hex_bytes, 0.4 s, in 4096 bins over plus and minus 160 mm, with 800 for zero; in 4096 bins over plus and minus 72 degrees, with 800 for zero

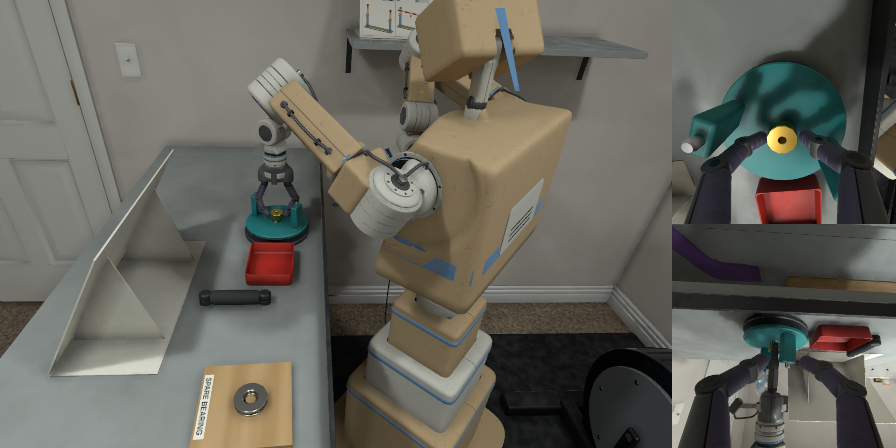R 23 531 958, -76 65 -5, 6 0 -100, 35, tips 0 -26 146, 0 26 147. L -138 591 970, 0 100 0, 100 0 -1, 36, tips 0 26 146, 0 -27 147. Base. Camera 653, 2 54 84, 100 -4 0

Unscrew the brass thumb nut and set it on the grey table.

800800800800800800B7C8008008008008008008077FD80B8007F881EE248007117A7800961769800800800
